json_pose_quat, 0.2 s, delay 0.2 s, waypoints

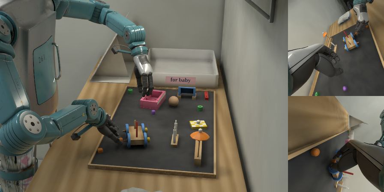R 386 -21 39, 62 15 -77, -24 97 0, 6, tips 16 31 124, 16 60 125, 7 44 66. L 440 207 133, 0 0 -100, -57 82 0, 27, tips 15 -26 125, 24 -67 125, 6 -68 126. Base. Camera 659 -1489 791, -12 92 -37, 99 13 1
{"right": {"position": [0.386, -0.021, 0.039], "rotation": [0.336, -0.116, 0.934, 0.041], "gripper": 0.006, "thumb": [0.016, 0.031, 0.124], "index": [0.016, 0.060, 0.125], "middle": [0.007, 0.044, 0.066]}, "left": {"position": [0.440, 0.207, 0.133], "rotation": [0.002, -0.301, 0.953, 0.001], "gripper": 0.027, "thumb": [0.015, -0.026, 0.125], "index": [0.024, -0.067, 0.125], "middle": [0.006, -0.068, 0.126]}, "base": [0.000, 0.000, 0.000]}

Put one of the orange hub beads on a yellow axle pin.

{"right": {"position": [0.393, -0.020, 0.039], "rotation": [0.336, -0.113, 0.934, 0.040], "gripper": 0.000, "thumb": [0.016, 0.035, 0.123], "index": [0.017, 0.055, 0.125], "middle": [0.007, 0.045, 0.065]}, "left": {"position": [0.440, 0.206, 0.134], "rotation": [-0.001, -0.303, 0.953, 0.001], "index": [0.024, -0.068, 0.125], "middle": [0.006, -0.067, 0.126]}}
